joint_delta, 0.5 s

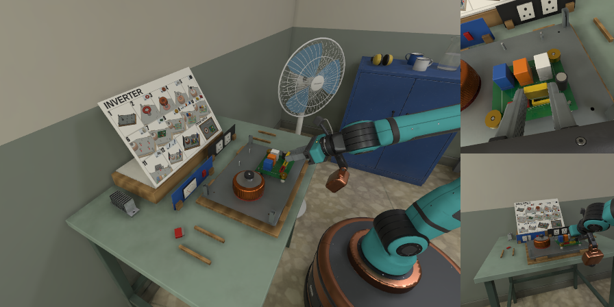R joints -43 -32 140 -47 27 -121, 428 234 914, 78 25 -57, 31 -95 0, 28. Base. Camera 77 818 1385, 62 -53 -58, -66 -75 -1

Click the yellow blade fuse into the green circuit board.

R517496513501463483487 B500500500
